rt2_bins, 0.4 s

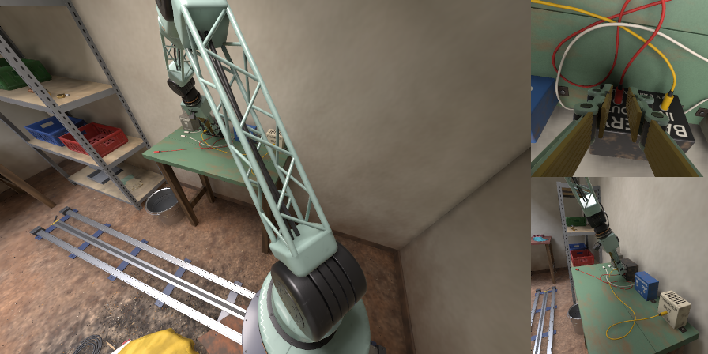R 916 -366 71, 16 -39 -91, 93 36 0, 24. Base. Camera 34 149 628, 47 -53 -70, -75 -66 0

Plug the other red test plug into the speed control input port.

0 134 152 150 128 128 161 221 128 128 128
